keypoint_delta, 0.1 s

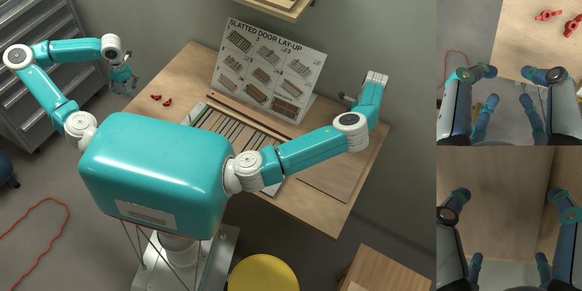R 496 1157 844, -5 99 -10, 97 7 21, 120, tips 0 -67 123, 67 0 123, 0 66 123, -67 0 123. L -391 1071 972, 0 100 1, 88 -1 48, 44, tips 0 29 123, 29 0 123, 0 -29 123, -29 0 123. Base. Camera 2005, -2 84 55, 100 3 0

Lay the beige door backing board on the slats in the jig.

R504516505497501499506501501t500500500i500500500m500500500r500500500 L500499498501500499500500500t500500500i499500500m500501500r500500500 B501500498
